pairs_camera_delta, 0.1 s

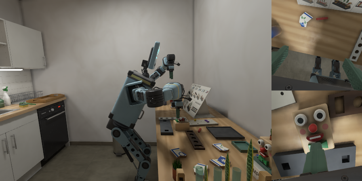R 311 193 1070, 5 99 13, -5 14 -99, 0. L 376 -137 1535, 6 99 14, -11 15 -98, 110. Base. Camera 451, -5 -99 -14

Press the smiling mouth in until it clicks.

R: position x=+13 y=+5 z=+0 rotation rx=-0.1 ry=+0.1 rz=-0.1 grip=+1 | L: position x=+0 y=+0 z=+1 rotation rx=-0.1 ry=+0.0 rz=+0.0 | base forward=+0 left=+0 turn_left=+0.0
